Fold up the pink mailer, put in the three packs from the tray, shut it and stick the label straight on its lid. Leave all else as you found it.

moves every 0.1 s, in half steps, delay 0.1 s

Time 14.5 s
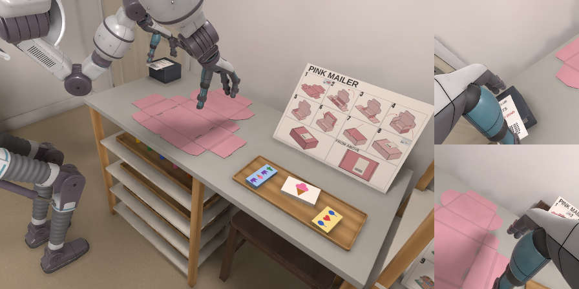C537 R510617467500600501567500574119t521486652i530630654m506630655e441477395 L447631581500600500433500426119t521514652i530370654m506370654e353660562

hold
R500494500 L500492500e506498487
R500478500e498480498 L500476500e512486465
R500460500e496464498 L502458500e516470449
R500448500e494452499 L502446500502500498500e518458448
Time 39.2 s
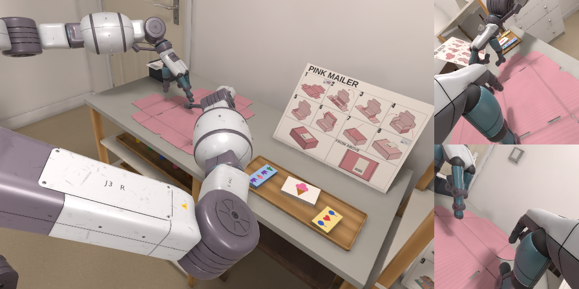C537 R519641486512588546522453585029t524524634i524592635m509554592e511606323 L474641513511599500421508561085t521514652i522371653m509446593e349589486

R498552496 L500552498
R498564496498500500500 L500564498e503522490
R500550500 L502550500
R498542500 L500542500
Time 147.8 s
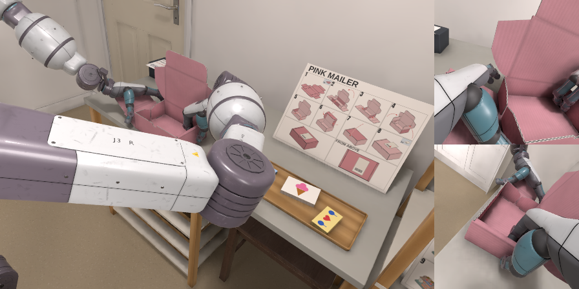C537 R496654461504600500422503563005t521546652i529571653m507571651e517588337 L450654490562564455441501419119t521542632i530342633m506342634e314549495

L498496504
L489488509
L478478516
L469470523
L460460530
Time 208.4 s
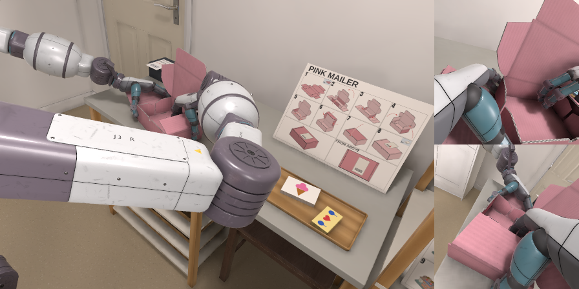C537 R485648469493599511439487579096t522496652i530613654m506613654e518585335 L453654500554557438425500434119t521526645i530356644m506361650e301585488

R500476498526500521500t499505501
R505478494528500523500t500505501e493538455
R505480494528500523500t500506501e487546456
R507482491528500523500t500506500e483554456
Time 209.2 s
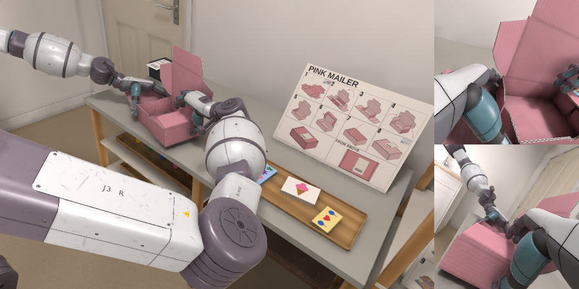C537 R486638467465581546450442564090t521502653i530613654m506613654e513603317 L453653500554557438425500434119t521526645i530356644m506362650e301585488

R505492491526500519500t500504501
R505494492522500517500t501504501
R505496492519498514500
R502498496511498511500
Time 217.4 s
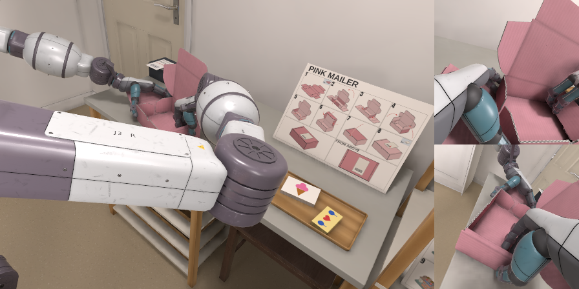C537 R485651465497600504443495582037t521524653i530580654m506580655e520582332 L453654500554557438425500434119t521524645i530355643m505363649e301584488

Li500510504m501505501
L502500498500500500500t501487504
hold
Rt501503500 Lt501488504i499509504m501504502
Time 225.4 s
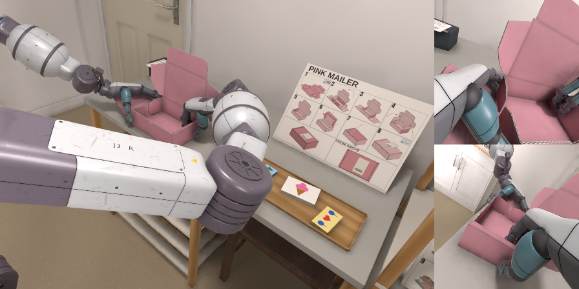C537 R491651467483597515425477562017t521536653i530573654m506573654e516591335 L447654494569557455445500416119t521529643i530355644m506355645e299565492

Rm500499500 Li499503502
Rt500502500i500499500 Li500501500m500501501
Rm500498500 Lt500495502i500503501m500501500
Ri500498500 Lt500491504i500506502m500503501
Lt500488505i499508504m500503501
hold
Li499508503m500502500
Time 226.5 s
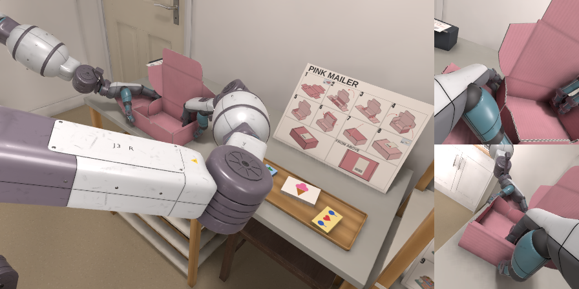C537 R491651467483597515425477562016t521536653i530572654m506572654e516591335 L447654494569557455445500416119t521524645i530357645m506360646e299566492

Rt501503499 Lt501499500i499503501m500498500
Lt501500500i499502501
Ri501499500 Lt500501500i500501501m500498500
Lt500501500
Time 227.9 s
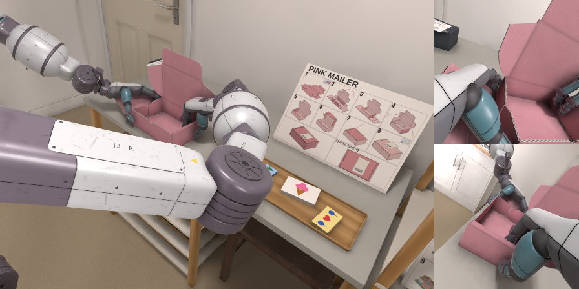C537 R491651467483597515425477562016t521536653i530572654m506573654e516591335 L447654494569557455445500416119t520524645i530358645m506360647e299565492

Li499510504m500502501
Lt502491503
Rt501504499m500500501 Lt502493502i499509503
Ri499499500 Lt502495502i500508503m500499500
Lt501496502i500506503
Rm500499499 Lt501497501i500505502
Ri500498500 Lt500498501i500502501m500501500
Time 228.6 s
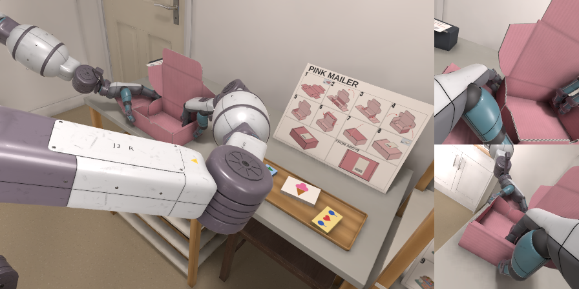C537 R491651467483597515425477562016t521536653i530572654m506573655e516591335 L447654494569557455445500416119t521524646i530357645m506362648e299566492

Rt501504499 Lt500499500i500500499m500501500
Lt499500500
Li500501500
Rm501499500 Lt501499500m500499500
Rt501503499 Lt501499500
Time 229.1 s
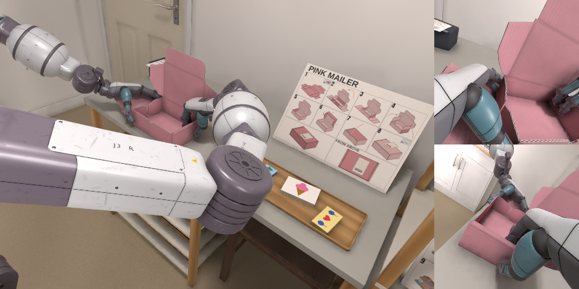C537 R491651467483597515425477562015t521537653i530572654m506573654e516591335 L447654494568557455445500416119t520525645i530355643m506362648e299565492

Li500503502
Ri501499500 Li500504502
Rm500500499 Lt501498501
hold
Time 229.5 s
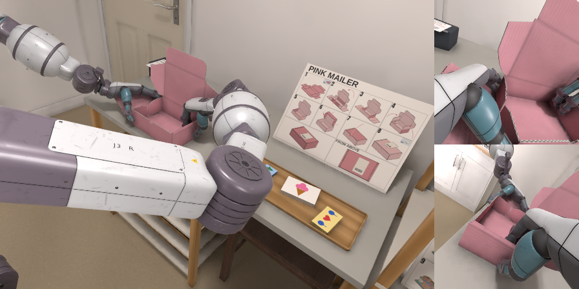C537 R491651467483597515425477562015t522537653i530572655m507573654e516591335 L447654494569557455445500416119t520525645i530354644m506362648e299565492

Rt500506499i499497499m499499500 Li500505502
R500500498502500502500t501516496i499490496m499495498
R502498498504500504500t502526492i499483493m500492497 Lt502497501
R504498498505500507500t503528490i499482493m500491496 Lt502496502i500506503
R502498498505500507500i499483493 L502500498
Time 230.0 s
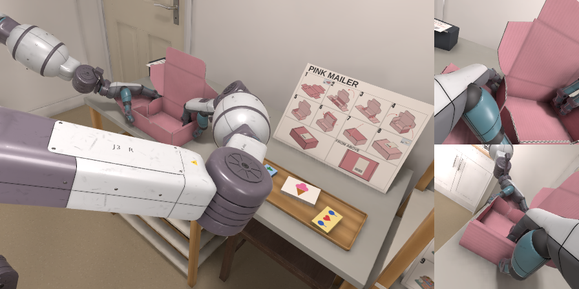C537 R491651467481597516425476562009t521541652i530569653m506570653e516592335 L447654494569557455445500416119t520525645i530355644m506362648e299565492

R502498498506500505500i499483493m500492497 Lt501495502
R500498498504500504500 Li500506503
R500498500504500504500 Lt501494502
R500498500 Li500507503
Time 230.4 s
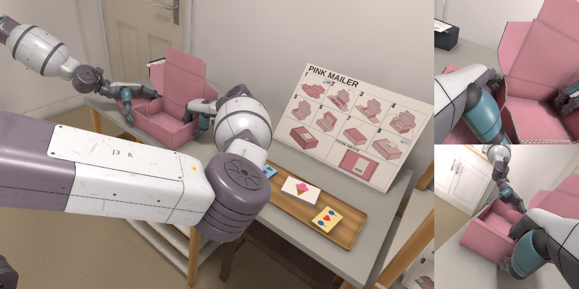C537 R492651467478596518426471561006t521543652i531569654m506570653e515593333 L447654494569557455446500416119t521525645i530355644m506362648e299565492

Lt501494502
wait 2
Lt501495502i500507502m500499499
Lt501499500i500503499m500495496
Lt503507497i500497495m500490493
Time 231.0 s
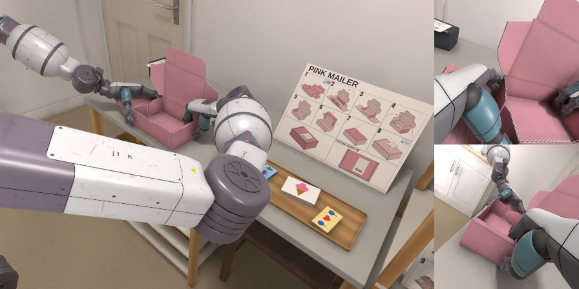C537 R492651466477595519427470561006t521543651i531569654m506570654e515594333 L447654494569557455445500416119t521525645i530355644m506361648e299565492

Lt502510491i500493492m500487491
Lt502510490i500489489m500487491
Lt498504491i500489491m500491493
Lt503502494i500494497
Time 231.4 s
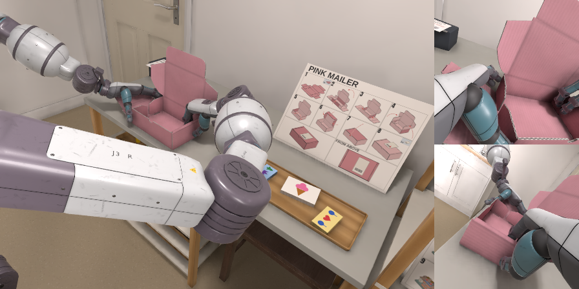C537 R492650467477595519427470561006t522543651i531569654m506569653e515594333 L447654494568557455445500416119t520534639i530349636m506348638e299565492

Lt504502495
Lt505505494m500499500
Lt505508492
Lt506509491
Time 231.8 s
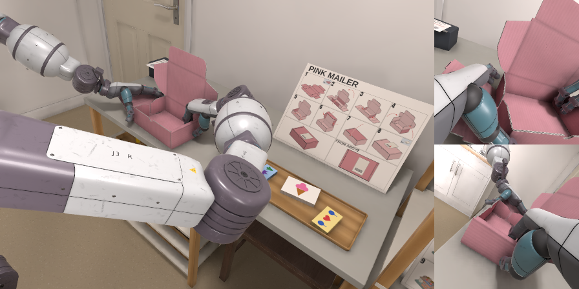C537 R492650467477595519427470561005t522543651i531569654m506569653e515594333 L447654494568557455445500416119t519533637i530342632m506343634e299566492

Lt506510491
Lt506509491
Lt505509491
L498498502
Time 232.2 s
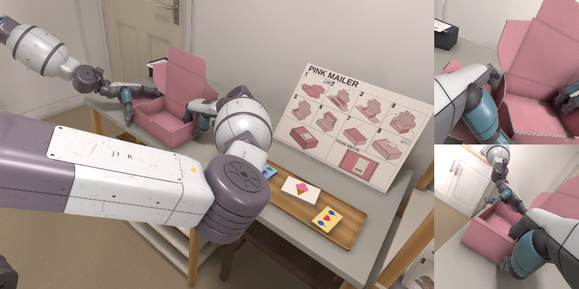C537 R492650467477595519427470561005t522543651i531569654m506569653e515594333 L447654494569557455445500416119t521539633i530343633m506342634e299565492

L489490507t502505494
L476480513t500501498
L466472520t499500500
L459466526
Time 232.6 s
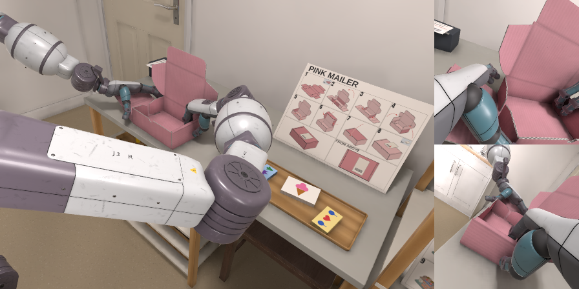C537 R492650467477595519427470561005t522543651i531569654m506569653e515594333 L445652495569557455445500416119t521541632i530343633m506342634e296564491

Rt502523492i498482492m501492496 L452460531
L448456536
L448456536
L455460529
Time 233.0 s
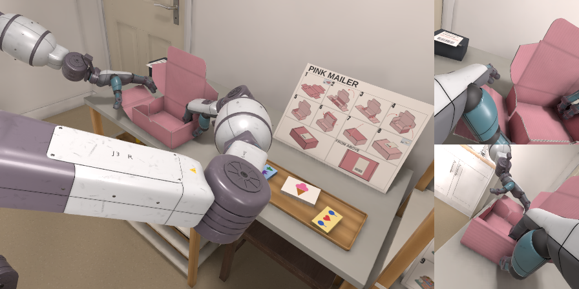C537 R492650467477595519427470561005t521544651i529569654m506569653e515594333 L436644502569557455446500416119t521541632i530343633m506342634e286560489

L470476517
hold
hold
hold
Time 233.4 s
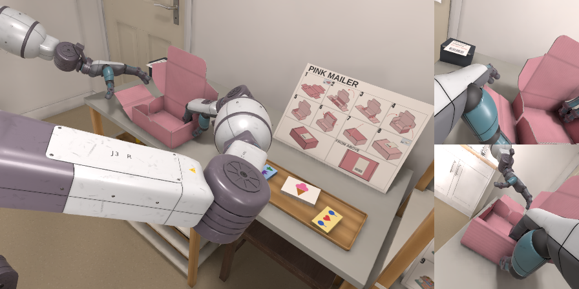C537 R492650467477595519427470561005t521544652i529569654m506569653e515594333 L429638506569557455445500416119t521541632i530343633m506342634e279558486

hold
R498504500 L500496496508508501500t500498502i500501502m500502502
R498508500 L501492492516514500500t500496506i500505505m500506505
L501490490522518500500t500492508i500508507m500509507
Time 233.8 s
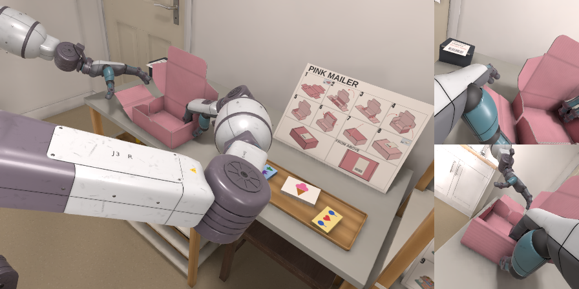C537 R492651467477595519427470561005t521544652i529569654m506569653e515594333 L430638506568558455444501417119t521541632i530343633m506343635e279558486

L501488490524520499500t501489508i500510509m500510509
Rt501522492 L501486488526524499500t501488508i500511509m500511509
L499488488524524501500t500492505i500511508m500511508
L501486488524522501500t500495503i500512507m500511507
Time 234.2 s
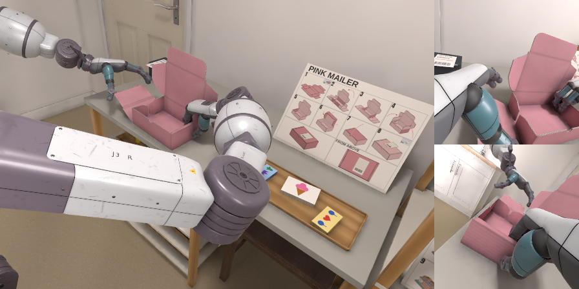C537 R492651467477595519427470561005t521544652i529569654m506569653e515595333 L429637504561566456432515428119t522530642i530353643m506354645e276563484

L503486488524522499500t500498501i500511507m500511506
L502488486524524499500t500498501i500511506m500511505e496516496
L501488488526524499500t500496503i500511505m500511503e498510498
Re502494500 L501486488526522499500t500493504i500511502m500511501e500508498
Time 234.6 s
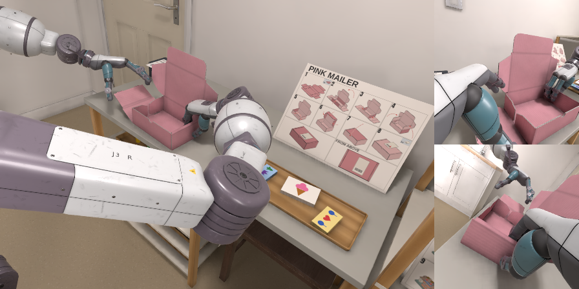C537 R492651467477595519427470561005t521544651i529569654m506569653e515594333 L429634501554574459422526444119t522524646i530367652m506369653e275567483

L502490486524522501500t500491505i500510501m499511500
L502486486524522501500t500490505i500509500m499510500
L502488486524522501500t500489503i500509500m500510500
L502488486524524501500t500489502i500510500m500511500
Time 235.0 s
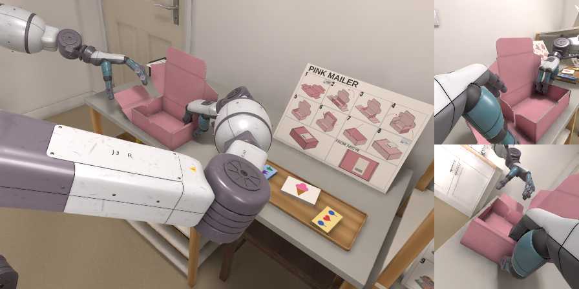C537 R492651467477595519427470561005t521544651i529569654m506569653e515594333 L429632499548581465414535463112t521515651i529382655m506383654e275568483

L502488486524524501500t500491501i500511500m500511500
L502488486526524499500t500491500i500511500m500511500
L504488484526522501500t500491500i500510500m500511500
L508490483524522501500t500490500i500510500m500511500
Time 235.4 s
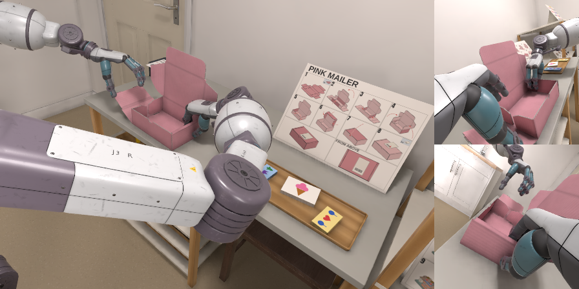C537 R492651467477595519427470561005t521544651i529569654m506569653e515594333 L429630496543586473410540485085t522501654i529395655m506396655e276568483

L512492481524524503500t500490500i500511500m500511500
L517494478524524505500t500490500i500511500m500511500
L523494474523524507500t500490500i500511500m500505500e534482518
L530498469523524509500t500490500i500506500m500505500e542482521
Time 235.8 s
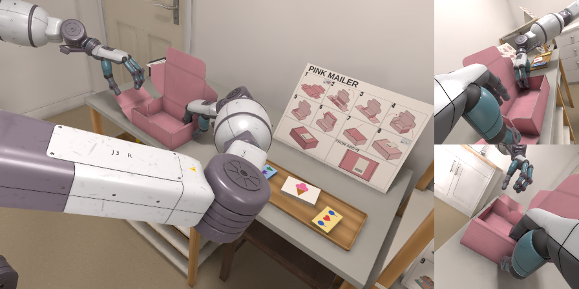C537 R492651467477595519427470561005t521544651i529569654m506569653e515594333 L431628493538591482408540507059t522489654i529409655m506411655e279568485

L538498466523524511500t500489500i500504500m500503500
L542502462523522513500t500489500m500503500
L547502461521522512500t500488500
L549504459521524514500t500497499i500503499m500502499
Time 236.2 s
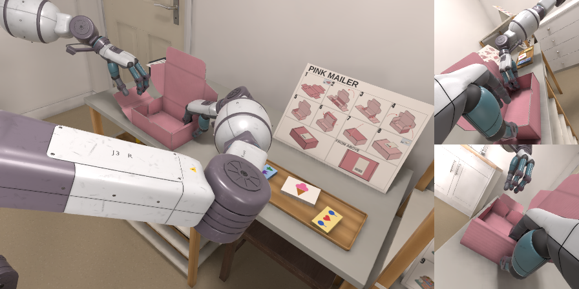C537 R492651467477595519427470561005t521544651i529569654m506569653e515594333 L437628487531595491409532526042t522478654i529415655m506415655e289565489

L551504459521524514500t500492498i500507498m500504499e580478523
L553506458521522514500t500497500i501500500m500500501
L555508456519520512500t500495500i500501500m500501500
L557514456515518512500t500491498i500503499m500502499
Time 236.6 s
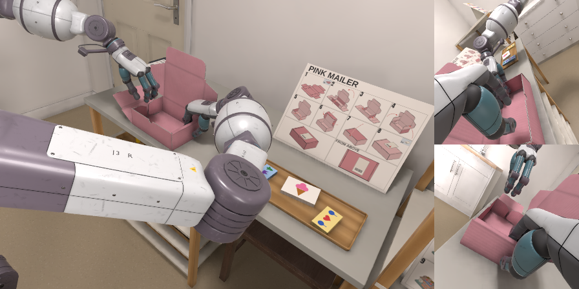C537 R492651467477595519427470561005t521544651i529569654m506569653e515594333 L448629478520598503413516546028t522467653i530420654m506418654e305561494

L559516458509516513500t500501500i500498500m500499500e589490510
L559518462505512513500
L556518466503510510500
L552522468501508508500
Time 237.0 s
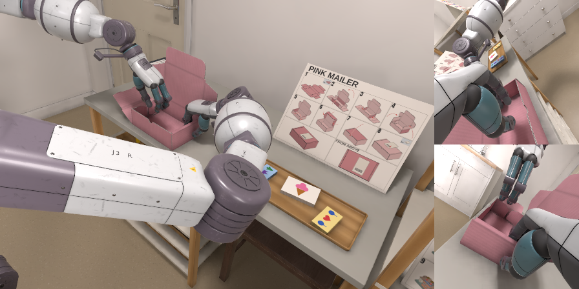C537 R492651467477595519427470561005t521544651i529569654m506569653e515594333 L459632470512599508418505557027t522466653i530418654m506417654e323560495

L548518469499508508500m500499500
L530510481
L511504493
hold
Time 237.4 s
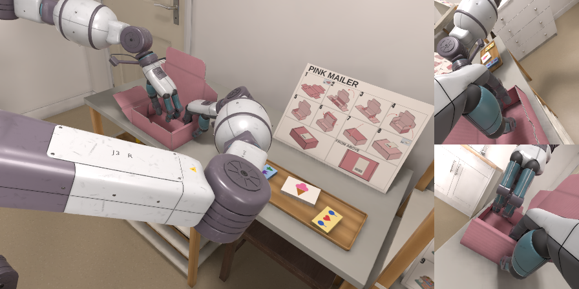C537 R492651467477595519427470561004t521544651i529569654m506569653e515594333 L468636464506600508421500561031t522468653i530417654m506416655e337562495

L498500500
hold
hold
R500504500 L500520502e500500500
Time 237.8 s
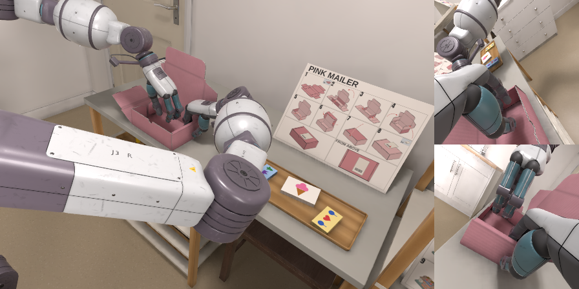C537 R492651467477595519427470561004t521544651i529568654m506569653e515594333 L468636464506599508421500561031t522468653i530417654m506416655e337562495

R500508500 L498538504
L496542502
L494534497
L494520495
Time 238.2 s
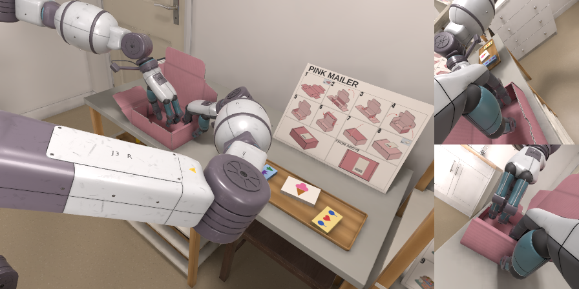C537 R492652467477595519427470561004t521545651i529568654m506569653e515594333 L468642464506599508421500561031t522468653i530417654m506416655e337564494

L493508493
L495500493
L494500495
L496500496
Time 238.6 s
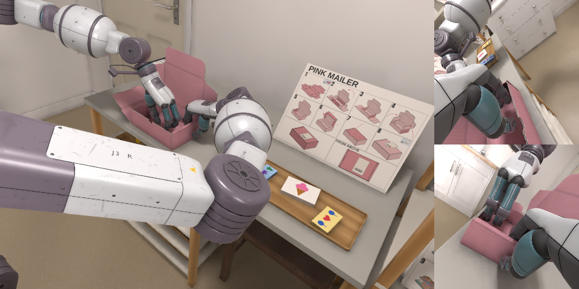C537 R492652467477595519427470561004t521545651i529568654m506569653e515594333 L466644463507599508421500561031t522468653i530417654m506416655e336565494

L496500496
hold
hold
hold
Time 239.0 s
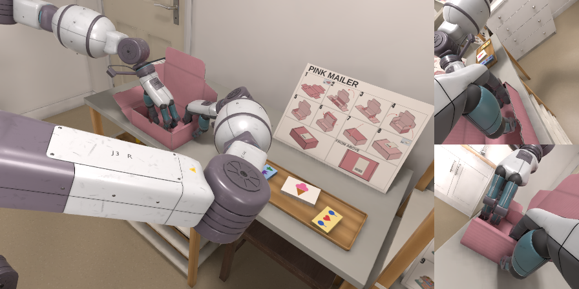C537 R492652467477595519427470561004t521545651i529568654m506569653e515594333 L466644462507599508421500561031t522468653i530417654m506416655e335565494

L500502500i500499501
L498502498
L496500496
L496500496
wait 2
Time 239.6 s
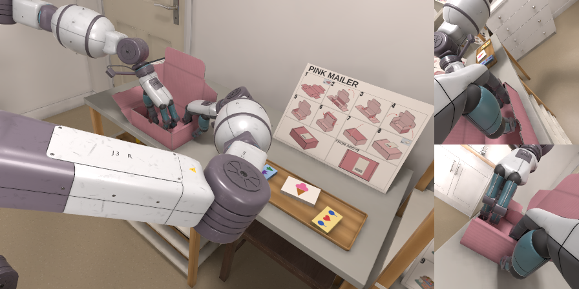C537 R492652467477595519427470561004t521545651i529568654m506569653e515594333 L465644462507599508421500561031t522468653i529416655m506416655e335565494

Rt501520493i500482492m500491495 L498502498500502500500i501501499
hold
hold
R502508500 L496500500
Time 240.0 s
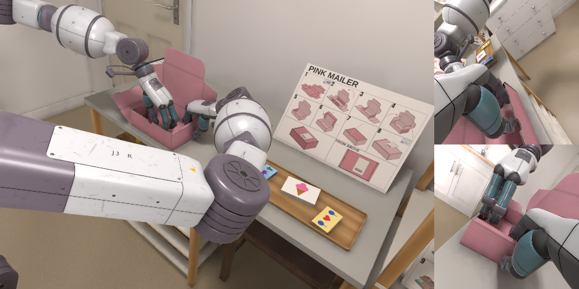C537 R492652467477595519427470561004t521545651i530568654m506569653e515594333 L465644462507599508421501561031t522468653i530416654m506416655e335565494

R502510500 L494500497
L492502497
L490502497i501502500
Li501503500
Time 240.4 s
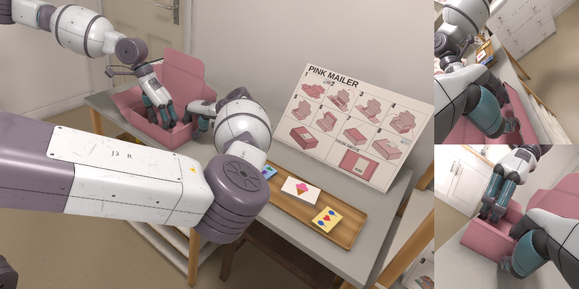C537 R492652467477595519427470561004t521545651i530568654m506570653e515594333 L464644462507599508421501561032t522468653i529414655m506416655e334565494

hold
Li502506499
hold
Rt501517494i499485493m501491496 Li502507499
R504508500t500512496i499487495m501493497 Li501507499
R504506500t500509497i499489496 Li501507499
Rt500507498i499490496m500494497
Rt499505499i499491497m500495498 Li501506499
Rt499505499
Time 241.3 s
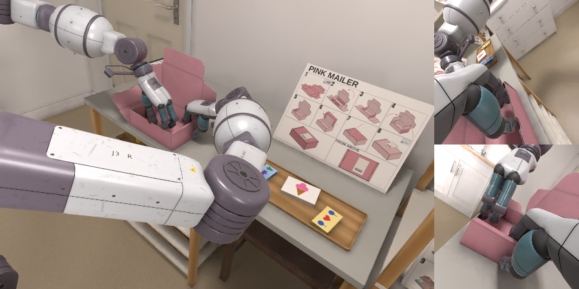C537 R491652467477595519426470561005t521544652i529569654m506570653e515594333 L464644462507599508420501561031t522468653i530416655m506416655e334565495

Rt499504499
Ri500492497
Rt499503499m500496498
hold
Ri500493497
hold
R502504502 L502502504
L509498513
R502502502 L510482515e508486501
L508464515502500498500i500499500
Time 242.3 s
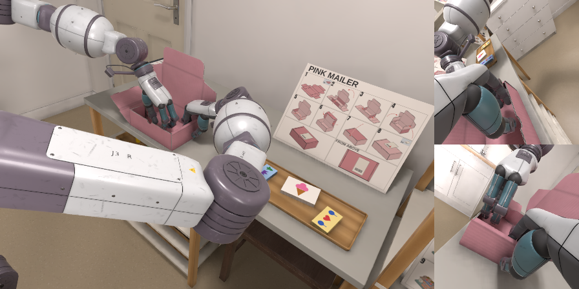C537 R491652467477595519427470561006t520543652i530568653m506570653e515594333 L465644463507599508421501561029t522468653i531420654m506416655e334565494

R500504500 L499454510509496493500i499496501
L483458504516494486500i499496501
L477466504520492482500
L477478504520494484500
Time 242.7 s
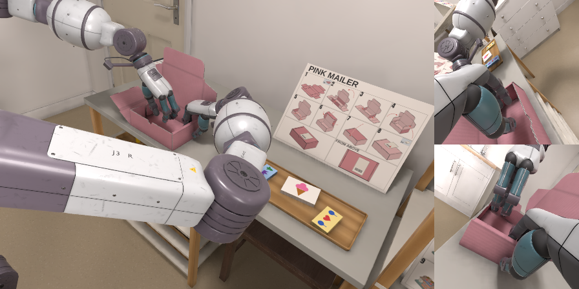C537 R491652467477595519427470561006t520543652i530568653m506570653e515594333 L465636465511598514420501559030t522468653i530418655m506416655e331560495

L488488501511496491500i500499500
L496496500504498496500
hold
hold
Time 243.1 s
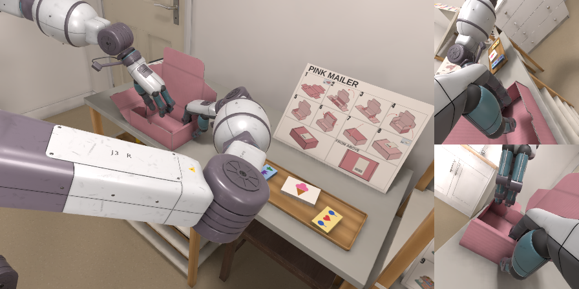C537 R491652467477595519427470561006t520542652i530568653m506569653e515594333 L462633466518596523418502557031t522468653i530417655m506416655e325558496

Rt501505499i500494498 Lt500511500i500506500m500507500
Lt501521501i501512497m500512496
Lt503519502i501512497m501512495
Lt504520501i501512496m501511495
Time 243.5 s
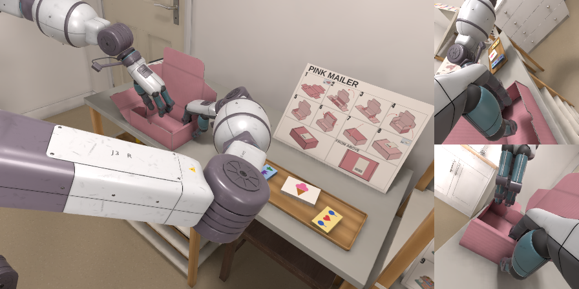C537 R491652467477595519427470561006t520542652i530568653m506569653e515594333 L462633466518596523418502557035t522478653i530422654m506422654e325558496

Lt503518499i500512495m501511494
Lt501518498i499511495m500511494
Lt499515498i499511494m500510493
Lt499511498i499511494m500510493
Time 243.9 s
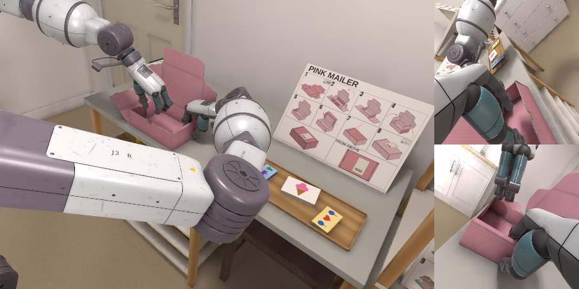C537 R491652467477595519427470561006t520542652i530568653m506569653e515594333 L462633466518596523418502557044t525502654i531438648m507437646e325558496

Lt499509498i499510494m501509493
Lt499510497i499510493m501509492
Lt499509497i499507494m502508492
Lt499508497i499505495m501508492
